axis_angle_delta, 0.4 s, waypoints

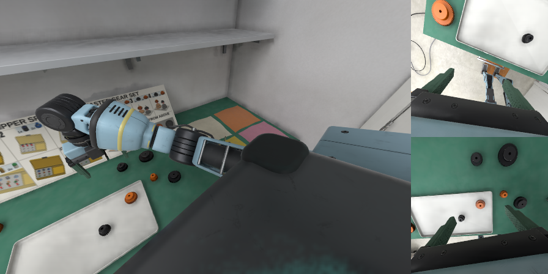R 551 -1 1026, 1 0 -100, 0 -100 0, 110. L 330 280 1001, 1 0 -100, 0 -100 0, 110. Base. Head -43 43. Camera 114 -56 1415, 54 -50 -68, -68 -73 0

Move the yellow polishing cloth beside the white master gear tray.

right position: -0.1 -0.1 -0.3; rotation: 0.10 1.00 0.02 0.4
left position: -0.1 0.1 0.0; rotation: -0.04 1.00 0.00 0.7
